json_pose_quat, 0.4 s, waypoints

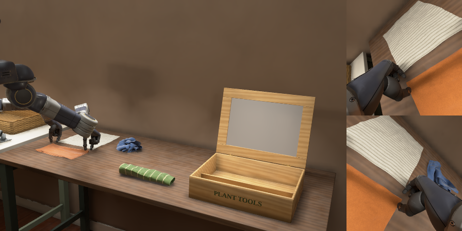R 568 -133 847, -26 0 -97, 97 0 -26, 17, tips 15 24 124, 15 69 126, 6 43 74, -10 40 66, -21 39 60. L 568 123 847, -26 0 -97, -97 0 26, 17, tips 15 -24 124, 15 -69 125, 7 -44 74, -10 -40 66, -21 -39 60. Base. Camera -911 -1407 1538, 86 44 -25, 46 -89 2
{"right": {"position": [0.568, -0.133, 0.847], "rotation": [0.093, -0.701, -0.700, 0.094], "gripper": 0.017, "thumb": [0.015, 0.024, 0.124], "index": [0.015, 0.069, 0.126], "middle": [0.006, 0.043, 0.074], "ring": [-0.010, 0.040, 0.066], "little": [-0.021, 0.039, 0.060]}, "left": {"position": [0.568, 0.123, 0.847], "rotation": [0.091, 0.700, -0.702, -0.092], "gripper": 0.017, "thumb": [0.015, -0.024, 0.124], "index": [0.015, -0.069, 0.125], "middle": [0.007, -0.044, 0.074], "ring": [-0.010, -0.040, 0.066], "little": [-0.021, -0.039, 0.060]}, "base": [0.000, 0.000, 0.000]}

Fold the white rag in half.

{"right": {"position": [0.605, -0.151, 0.952], "rotation": [0.060, -0.538, -0.841, 0.013], "ring": [-0.010, 0.041, 0.066], "little": [-0.021, 0.039, 0.059]}, "left": {"position": [0.606, 0.141, 0.953], "rotation": [0.062, 0.539, -0.840, -0.012], "middle": [0.006, -0.043, 0.074]}}
